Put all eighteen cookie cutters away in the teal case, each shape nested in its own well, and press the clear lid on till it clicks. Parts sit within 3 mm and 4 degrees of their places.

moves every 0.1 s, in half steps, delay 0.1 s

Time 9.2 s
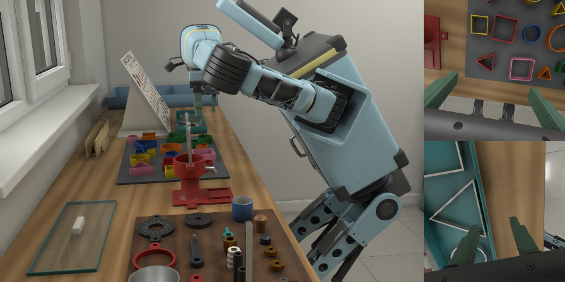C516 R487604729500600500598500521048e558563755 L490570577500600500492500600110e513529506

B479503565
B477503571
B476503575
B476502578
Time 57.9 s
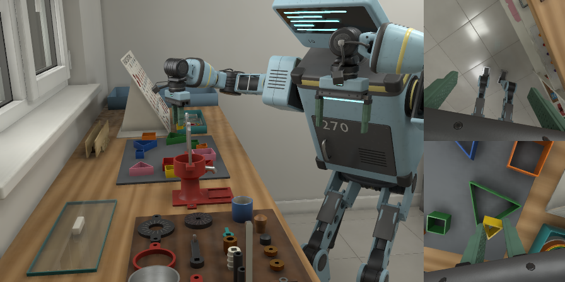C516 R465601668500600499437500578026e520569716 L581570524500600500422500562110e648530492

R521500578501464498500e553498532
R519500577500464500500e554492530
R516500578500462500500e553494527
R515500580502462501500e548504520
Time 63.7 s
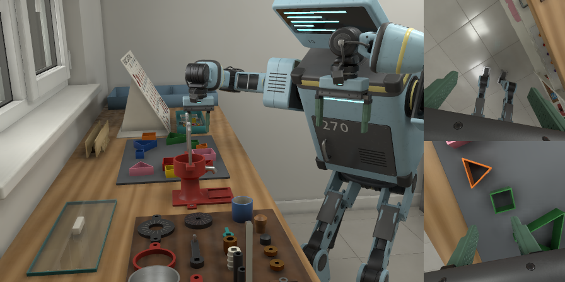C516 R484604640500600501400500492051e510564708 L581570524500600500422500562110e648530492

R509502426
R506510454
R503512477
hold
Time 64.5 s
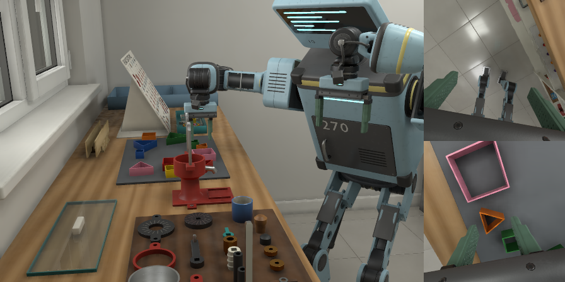C516 R486605626500600500400500492051e502562700 L581570524500600500422500562110e648530492

R500518500
R500524500
R502524501
R502522501
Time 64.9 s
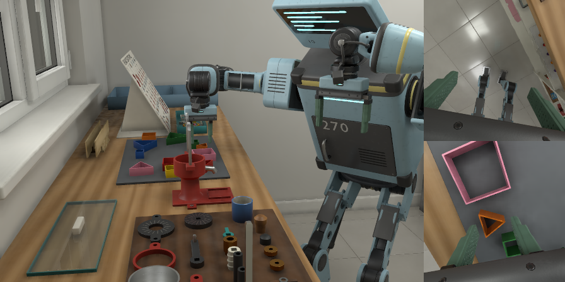C516 R486609626500600500400500492051e502562701 L581570524500600500422500562110e648530492

R500518500
R500510500
R500504500
hold
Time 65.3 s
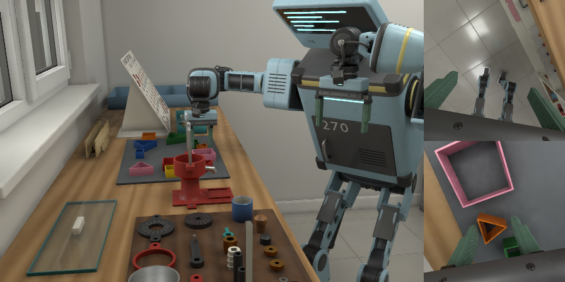C516 R486613626500600500400500492051e503562701 L581570524500600500422500562110e648530492

hold
R498500499500500500484
hold
hold
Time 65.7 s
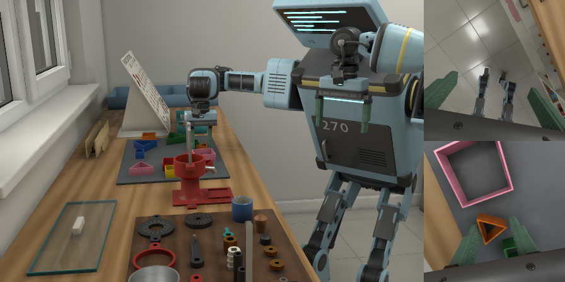C516 R486613626500600500400500492039e503562701 L581570524500600500422500562110e648530492

hold
R500498500
R500488500500500500495
R502474501
R501454507
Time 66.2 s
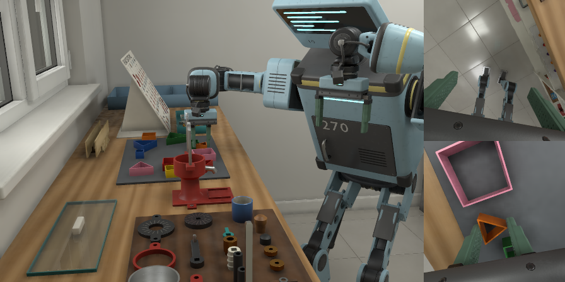C516 R486610626500600500400500492039e502562701 L581570524500600500422500562110e648530492

R499442515
R495456536
R492478559
R489494582
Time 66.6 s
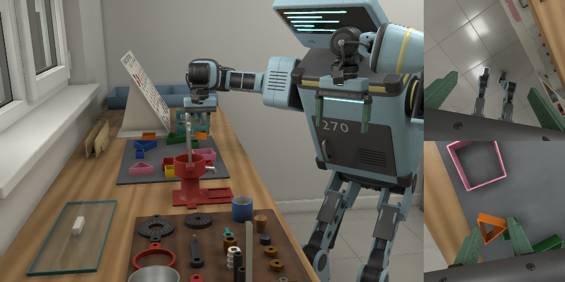C516 R485601634500600500400500492039e507564705 L581570524500600500422500562110e648530492

R489498596e568522560
R490500603e575520559
R489502605e574518549
R489502605e574504545
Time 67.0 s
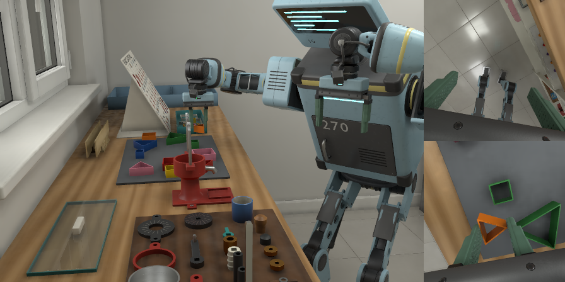C516 R483601656500600499400500492039e522569718 L581571524500600500422500562110e648530492

R487498604e572496539
R486500605
R487500604
R487500604
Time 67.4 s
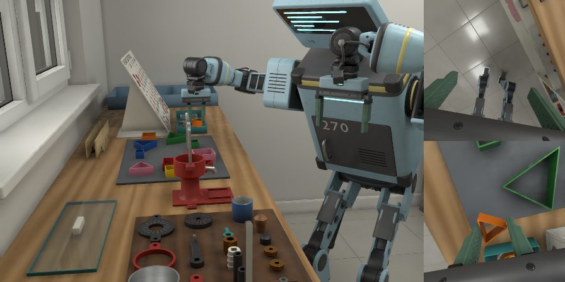C516 R480601679500600499400500492039e537570725 L581570524500600500422500562110e648530492

R487500604
R488500602e542486515
R488500602e540470514 Le500498500
R487500604e533476510
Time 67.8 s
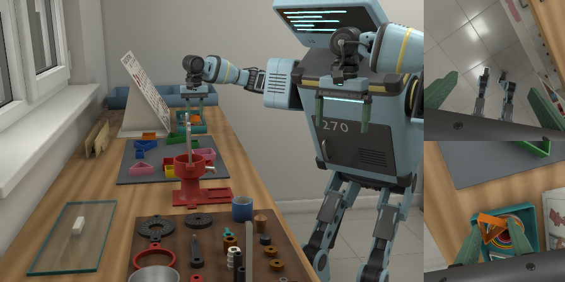C516 R478601701500600499400500492039e546567728 L581570524500600500422500562110e648530492

R486500605
R487500604502498501500
R486502601
R488504588
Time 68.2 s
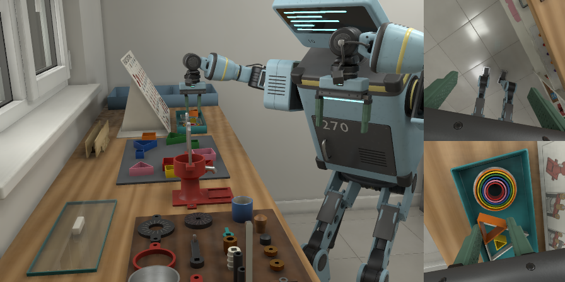C516 R475601724500600500400500491039e549566729 L581570524500600500422500562110e648530492

R490510571
R492518546
R496522521
R499514506
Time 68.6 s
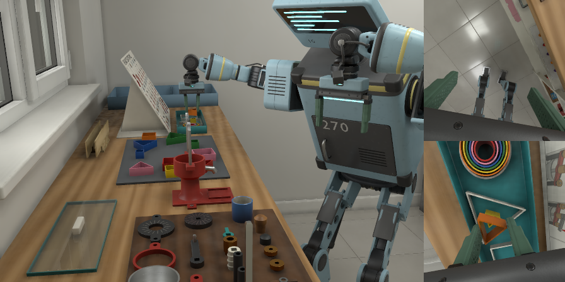C516 R474604735500600500400500491039e549566728 L581570524500600500422500562110e648530492

hold
hold
hold
R499508497
R499518497498498499500
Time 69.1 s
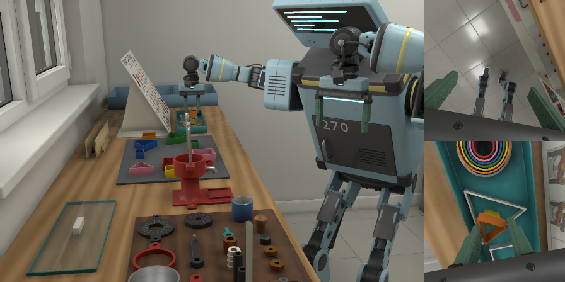C516 R474605736500600500400500491039e549566728 L581570524500600500422500562110e648530492

R500522500
R500522500
R500522500
R500522500
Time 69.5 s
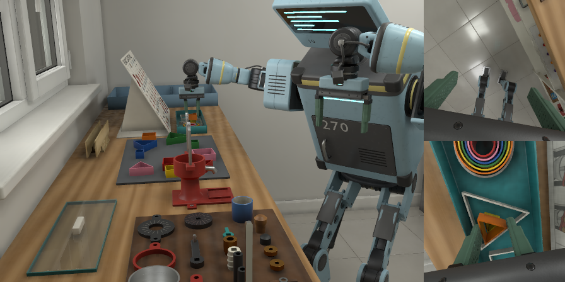C516 R474610735500600500401500490039e549568728 L581570524500600500422500562110e648530492

R500520500
R500516500
R500510500
hold
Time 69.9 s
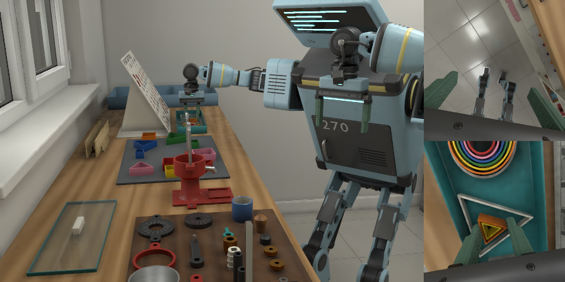C516 R474614735500600500401500490039e549569728 L581570524500600500422500562110e648530492

hold
hold
R500500500500500500510
R500498500500500500508
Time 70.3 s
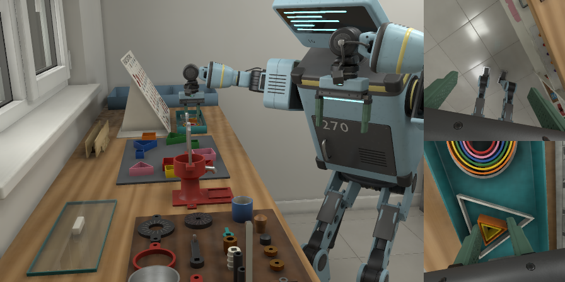C516 R474614735500600500401500490045e549569728 L581570524500600500422500562110e648530492

R500488500
R499474497
R500460487
R502454470500500500517
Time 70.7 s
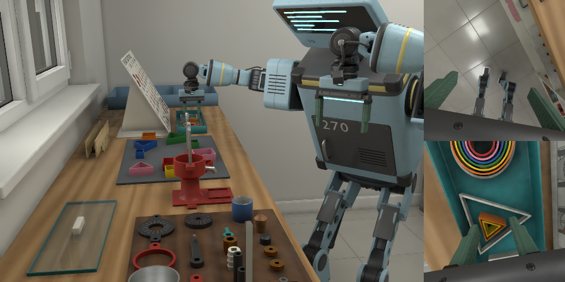C516 R474609734500600499401500490047e549568728 L581570524500600500422500562110e648530492

R503468441502504501500
R503488416500506500500
R504498401500508500500e492502498
R505500395500510500500e486498497
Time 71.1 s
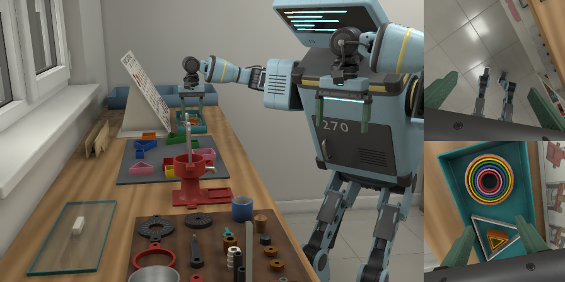C516 R474604718500600500400500494064e548567728 L581570524500600500422500562110e648530492

R506500393498512499500
R507500391498512499500
R507500391498512499500
R506498393498510499500
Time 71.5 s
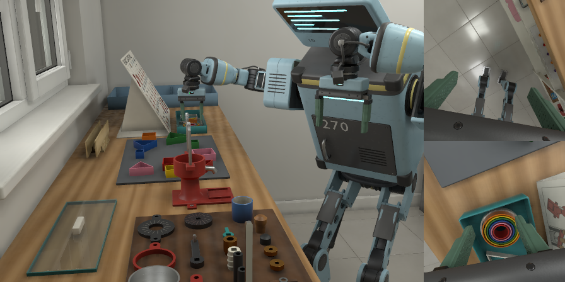C516 R476604694500600500400500503064e543568727 L581570524500600500422500562110e648530492

R506500393498510499500
R507500394500512500500
R507500394500512500500
R508500392498510499500
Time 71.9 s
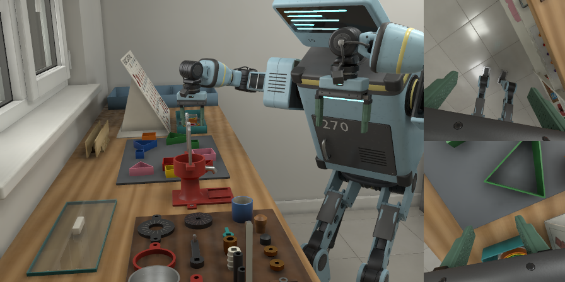C516 R477604670500600501401500512064e531567722 L581570524500600500422500562110e648530492

R508498392498510499500
R510498393498512499500
R510500393498512499500
R510500393499510502500
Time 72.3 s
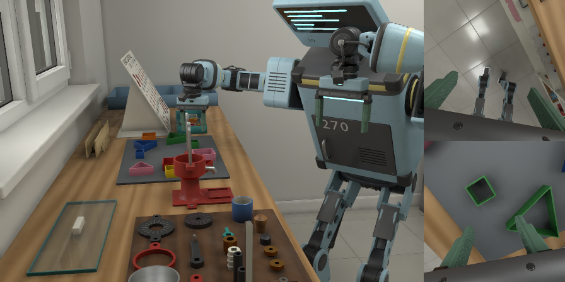C516 R479604647500600500402500520064e515564713 L581570524500600500422500562110e648530492

R512500394500510500500
R512498394498512499500
R510498393498512499500
R511498391499510502500
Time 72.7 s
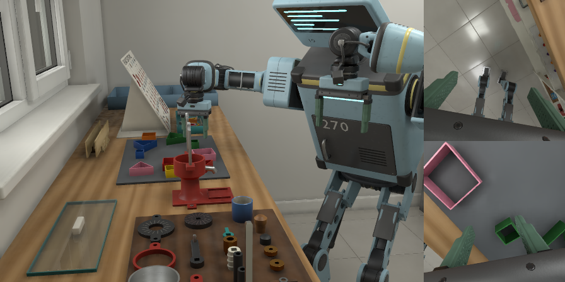C516 R482604620500600500404500529064e499560697 L581570524500600500422500562110e648530492

R513500392500510500500
R514500395498512499500
R514498395498512499500
R514498395498510499500
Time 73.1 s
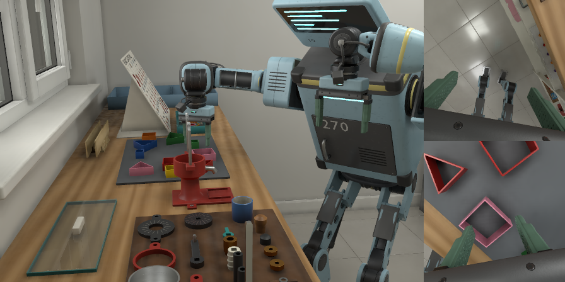C516 R484604600500600500407500536064e488555676 L581570524500600500422500562110e648530492

R513500401499508502500
R512502412
R508508441
R506512467498500499500
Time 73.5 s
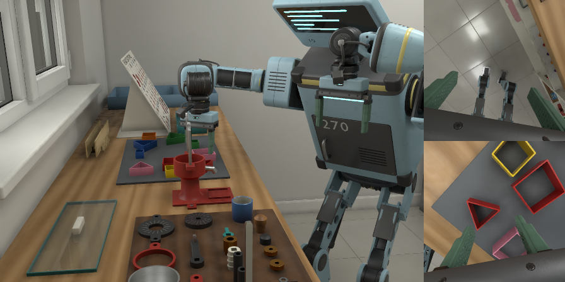C516 R487604581500600501408499540064e484551658 L581570524500600500422500562110e648530492

R502510487
hold
hold
hold
R500508500
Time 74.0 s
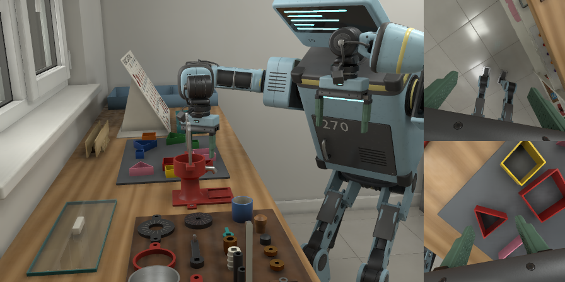C516 R487606580500600500408500540064e484551656 L581570524500600500422500562110e648530492

R502516501
R504524502
R502526501
R500524500
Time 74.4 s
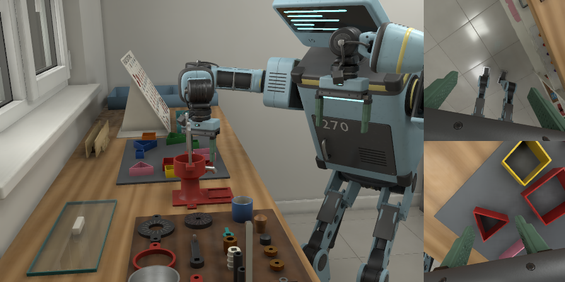C516 R487610580500600500408500540064e484553656 L581570524500600500422500562110e648530492

R500518500
R500510500
hold
hold
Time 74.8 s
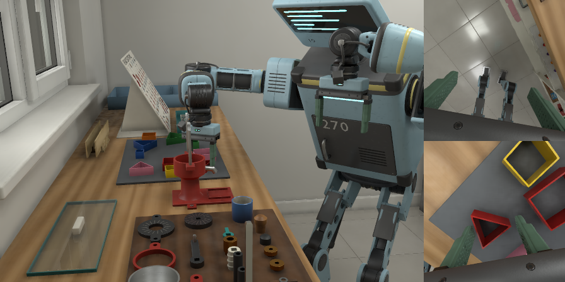C516 R487613580500600500408500540064e484553656 L581570524500600500422500562110e648530492

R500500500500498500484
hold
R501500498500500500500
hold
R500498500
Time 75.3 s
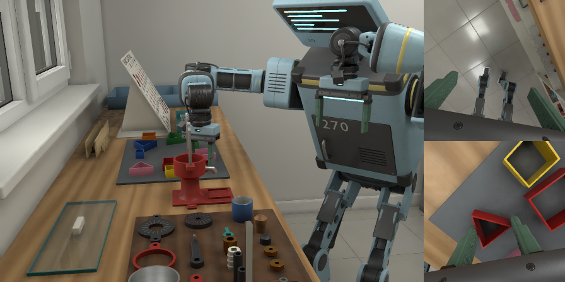C516 R487613579500600500408500539052e484553656 L581570524500600500422500562110e648530492

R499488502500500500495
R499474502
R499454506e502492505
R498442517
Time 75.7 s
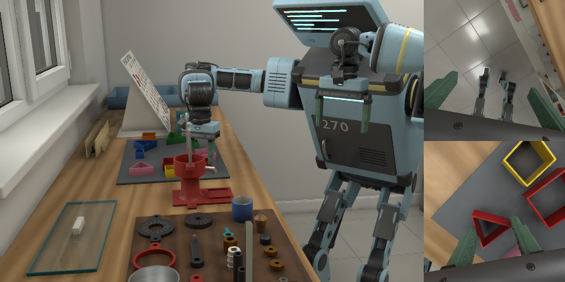C516 R487609580500600500408500539051e484552657 L581570524500600500422500562110e648530492

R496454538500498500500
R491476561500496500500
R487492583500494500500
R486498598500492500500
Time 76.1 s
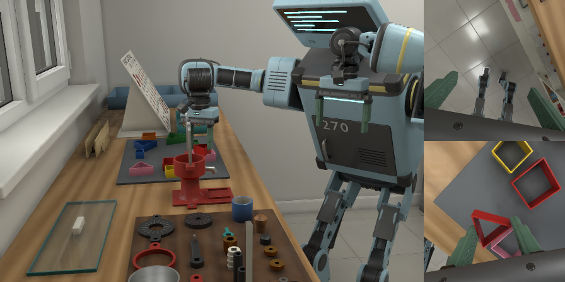C516 R486601590500600499407500537052e486552670 L581570524500600500422500562110e648530492

R485500603503490499500
R486502605503490499500
R488500602500490500500
R487500604500490500500
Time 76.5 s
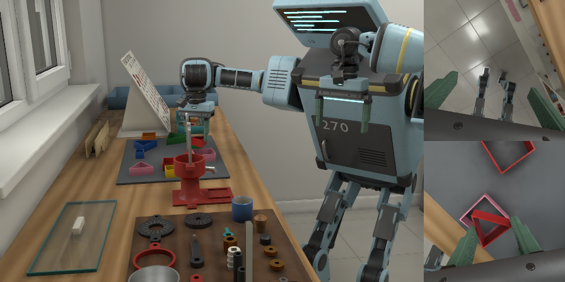C516 R483600615500600499404500529051e495558690 L581570524500600500422500562110e648530492

R487500604502490501500
R487500604502490501500e559532573
R487500604503490499500e564528569
R489500605503490499500e566528561
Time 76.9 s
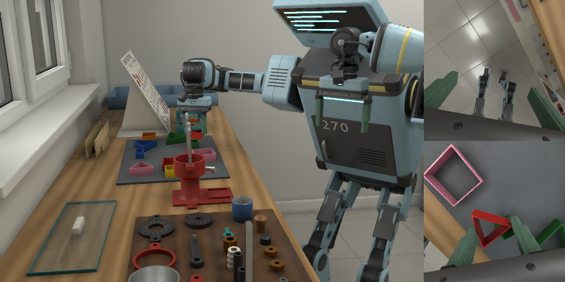C516 R480600635500600499403500523051e508565707 L581570524500600500422500562110e648530492

R488500602502490501500e564530551
R489500605500490500500e567516548
R490502603500490500500e568504544
R491500605502490501500e570492543
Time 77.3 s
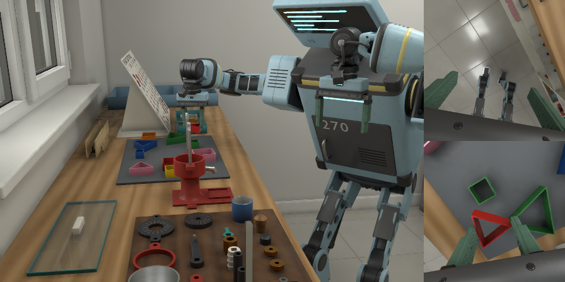C516 R478601658500600499401500515051e523569718 L581570524500600500422500562110e648530492

R490500603502490501500e565488536
R490500603502490501500e560496528
R492500604500490500500
R492500604500490500500
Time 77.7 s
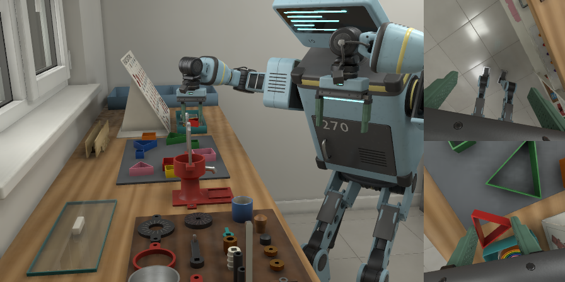C516 R476601684500600499400500506051e537569725 L581570524500600500422500562110e648530492

R492500604502488501500
R493500605502488501500
R493500605502490501500
R493500605502490501500
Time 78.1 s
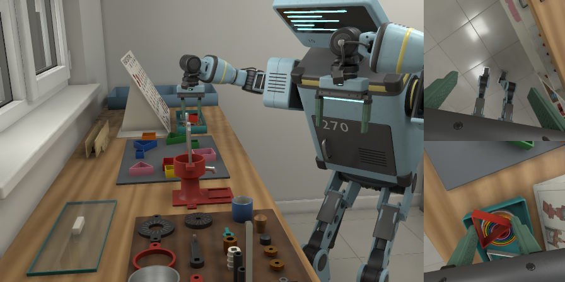C516 R475601707500600499400500498051e545570727 L581570524500600500422500562110e648530492

R493500605502490501500
R495500601500490500500
R495504589
R495510576502498501500e504486502
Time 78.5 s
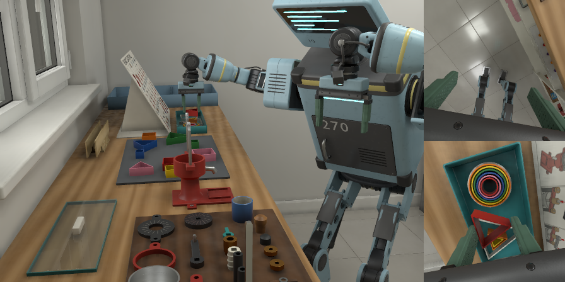C516 R474601726500600499400500492051e547568728 L581570524500600500422500562110e648530492

R498518548
R498522521
R498516508
hold
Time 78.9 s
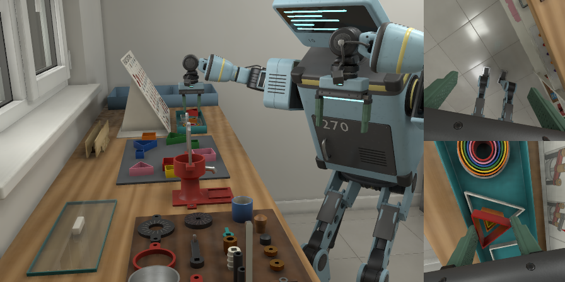C516 R473604735500600500400500491051e548568728 L581570524500600500422500562110e648530492

hold
hold
R499508497500498500500
R498518499
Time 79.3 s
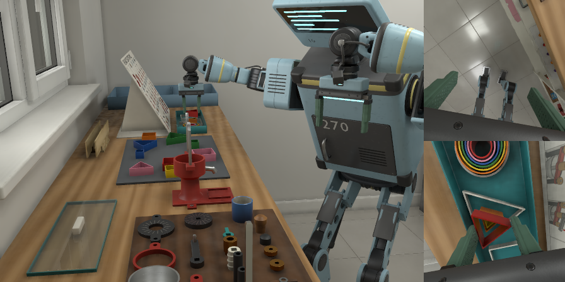C516 R473606735500600500400500491051e548568728 L581570524500600500422500562110e648530492

R500522500
R500522500
R500522500
R500522500
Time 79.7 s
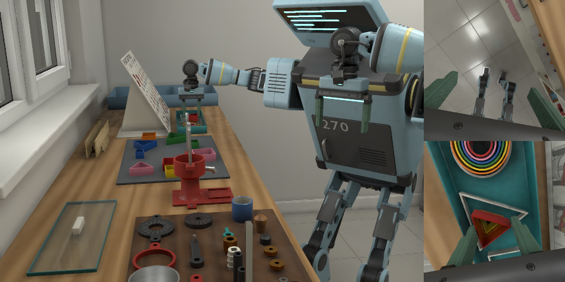C516 R473610736500600500400500491051e548570728 L581570524500600500422500562110e648530492

R500520500
R498516499
R500510500
R500504500
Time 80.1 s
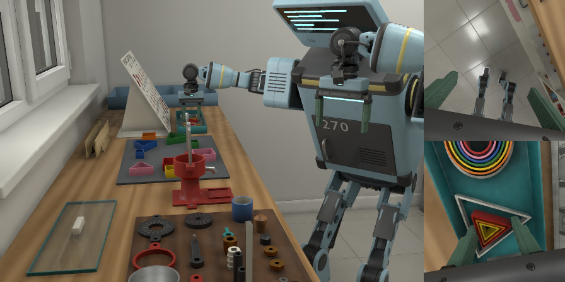C516 R473614735500600500400500490051e549571728 L581570524500600500422500562110e648530492

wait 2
R500502500500500500510
R500500500501500498508
R500488500
R502474496
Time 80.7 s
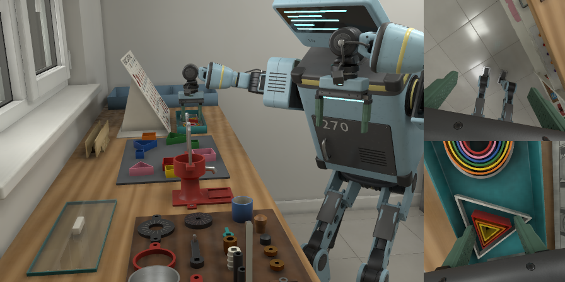C516 R473614735501600500400501491059e548571728 L581570524500600500422500562110e648530492

R509462482
R512456463499498502517
R511466436500494500500
R507482412500492500500
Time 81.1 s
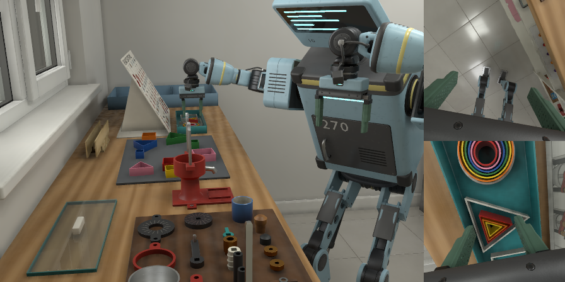C516 R475605727500600500401500488076e549569728 L581570524500600500422500562110e648530492

R499490396500490500500
R494494393498488499500
R488494393498488499500
R485494393498488499500
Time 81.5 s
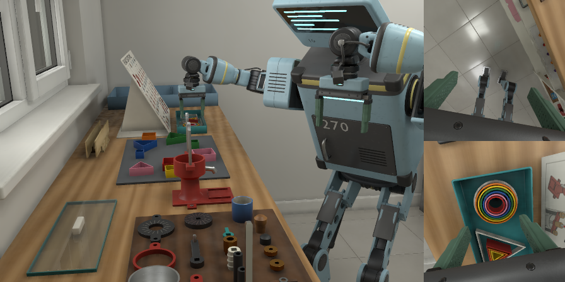C516 R474603708500600500402500481076e544570727 L581570524500600500422500562110e648530492

R482496394500488500500
R480498395500488500500e442484481
R477500396498488499500
R477502396498488499500
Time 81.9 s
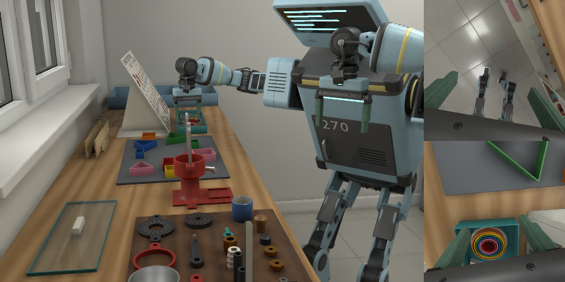C516 R470602684500600501404500473076e531568722 L581571524500600500422500562110e648530492

R475500395500488500500
R474500397500488500500
R473502396498488499500
R473502396497488501500
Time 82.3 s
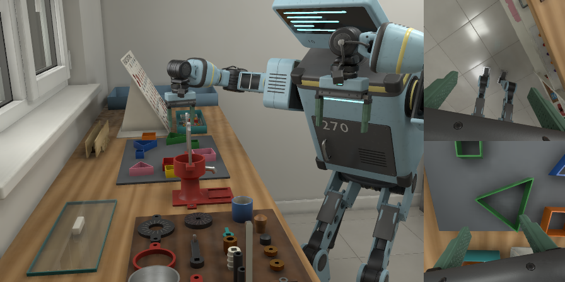C516 R465602662500600501407501464076e515565713 L581570524500600500422500562110e648530492

R473502396499488502500
R472500398500488500500
R473500399500488500500
R472502398498488499500
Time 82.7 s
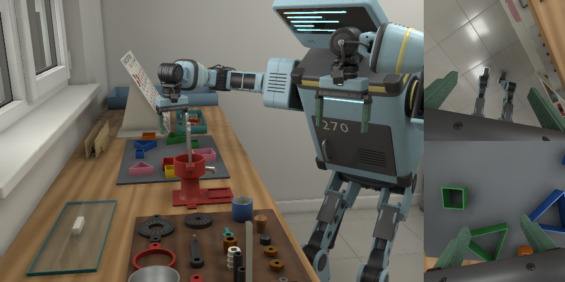C516 R458603639501600501410501456076e500561698 L581570524500600500422500562110e648530492

R472502398497488501500
R470502397499488502500
R470500397500488500500
R470500397500488500500
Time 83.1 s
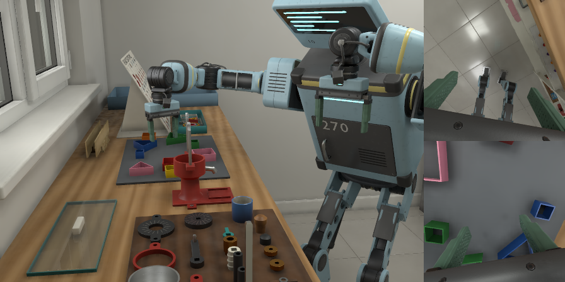C516 R452603616501600500415501448076e489556679 L581570524500600500422500562110e648530492

R472502398499488502500
R471502399499488502500
R470502397499488502500e480492395
R470502397499488502500e485496389
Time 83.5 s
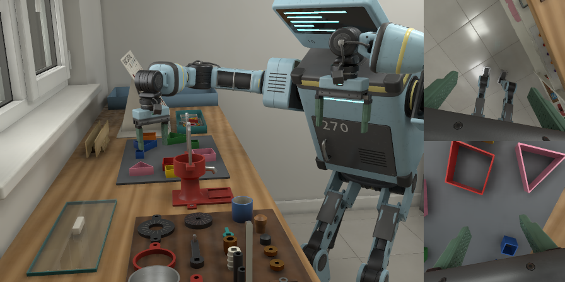C516 R445603594500600500420501440076e484553657 L581570524500600500422500562110e648530492

R472504405500492500500e497496393
R475504417500496500500e504498401
R482510443e505504428
R490512468499498502500
